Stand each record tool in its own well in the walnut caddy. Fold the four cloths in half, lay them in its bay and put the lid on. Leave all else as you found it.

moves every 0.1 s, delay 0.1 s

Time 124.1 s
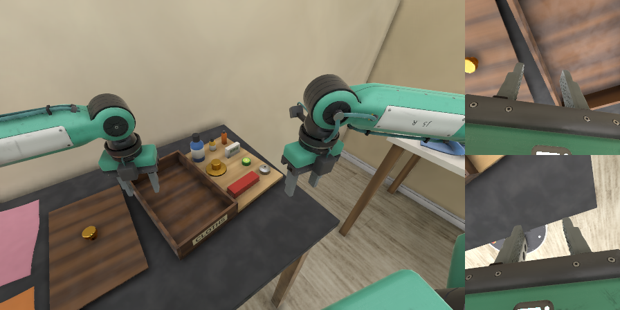C541 R540594327501600500591499541057e633550317 L442605333501600500598499522053e371546277 E480540

R454501495500496501500 L464500486500484500500
R454503490500497500500e454490534 L465501487500485500500
R456504484500497500500 L470500488500487500500
R457504480 L474499490500489500500
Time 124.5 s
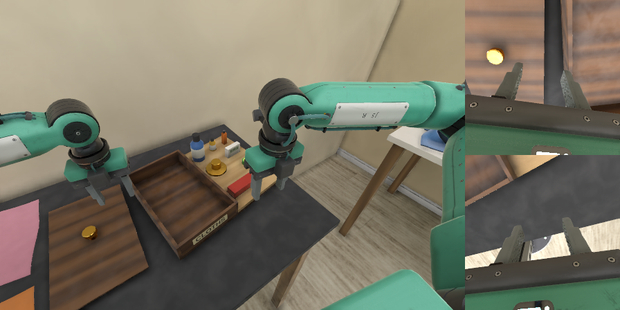C541 R521596325501600500589500546057e615546332 L428605328501600501590499543056e361546265 E480540

R458504476500498501500 L479500492500491500500
R458504475500498501500e448495522 L483500493500492500500
R458505474500498500500e445493519 L489500495499495500500
R459505474500498500500e443494515 L494499497500497501500
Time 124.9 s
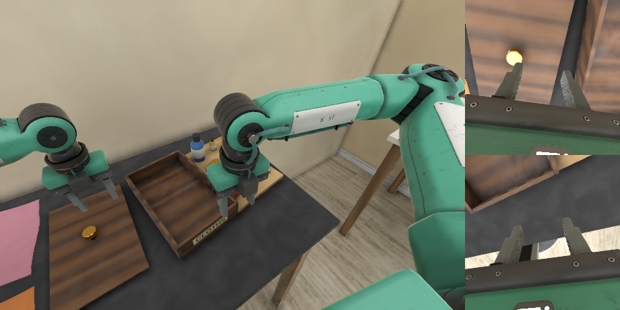C541 R503598316500600500587500549057e594544343 L420606324501600501584499555056e356547257 E480540

R459505475500498500500 L497499498
R459504474500498501500
R459505474500498501500
R460505474500498501500
